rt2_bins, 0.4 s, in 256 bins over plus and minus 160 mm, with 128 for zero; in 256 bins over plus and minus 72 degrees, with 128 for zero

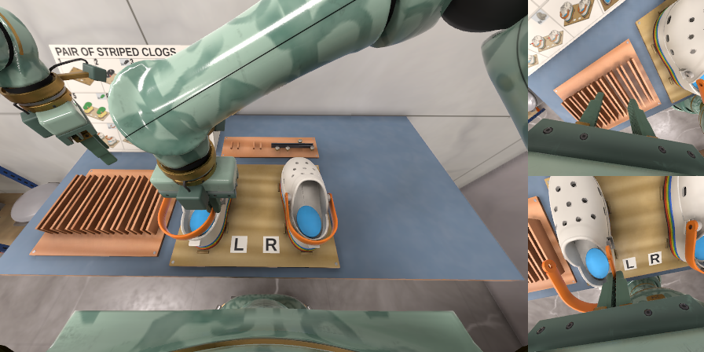R 329 99 143, -1 1 -100, -1 -100 -1, 3. L 444 350 171, 0 0 -100, -71 -70 0, 44. Base. Head 0 55. Camera 180 1 456, 57 0 -82, 0 -100 0

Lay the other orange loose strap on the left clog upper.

0 129 126 114 124 127 129 254 128 128 128 128 128 128 153 128 128 128 128 128
